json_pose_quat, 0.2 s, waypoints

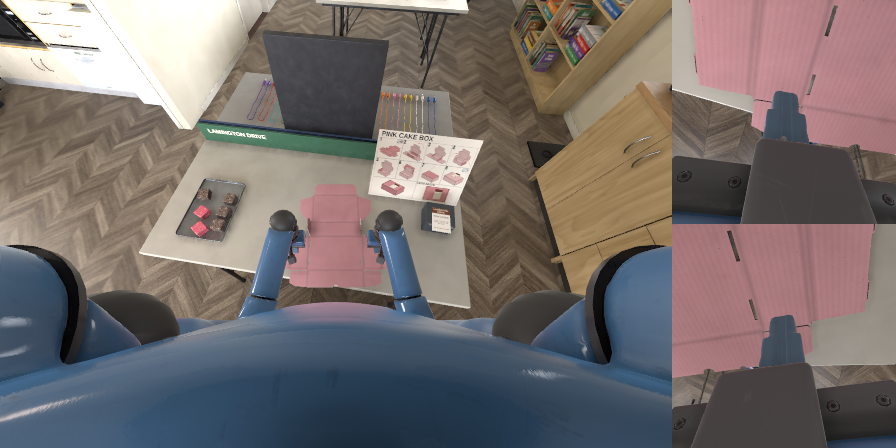R 401 -157 106, 0 0 -100, 1 -100 0, 0. L 400 156 105, 0 0 -100, 1 -100 0, 0. Base. Head 0 63. Camera 94 0 919, 45 0 -89, 0 -100 0
{"right": {"position": [0.401, -0.157, 0.106], "rotation": [0.001, -1.000, -0.004, -0.001], "gripper": 0.000}, "left": {"position": [0.400, 0.156, 0.105], "rotation": [0.002, 1.000, 0.003, 0.000], "gripper": 0.000}, "base": [0.000, 0.000, 0.000], "head": [0.000, 1.100]}

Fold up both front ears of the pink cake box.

{"right": {"position": [0.365, -0.185, 0.093], "rotation": [-0.001, -1.000, -0.003, 0.000]}, "left": {"position": [0.363, 0.184, 0.093], "rotation": [0.000, 1.000, 0.003, -0.002]}}
